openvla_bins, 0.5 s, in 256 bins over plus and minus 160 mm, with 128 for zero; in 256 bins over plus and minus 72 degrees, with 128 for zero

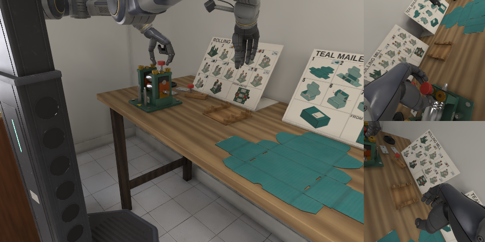R 183 -190 827, 0 91 41, 27 -39 88, 44, tips 15 17 124, 22 76 126, 4 76 126, -13 76 121, -27 78 109. L -87 -247 1062, -1 91 41, -100 0 -1, 37, tips 15 -21 124, 23 -73 125, 6 -73 125, -10 -40 66, -21 -40 59. Base. Camera 411, 0 -91 -41

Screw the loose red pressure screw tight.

128 128 128 128 128 128 116 128 128 128 128 128 128 128 128 128 128 128 128 128 128 128 129 128 128 128 43 90 98 128 128 128 128 128 128 128 128 128 128 128 128 128 128 128 128 128 128
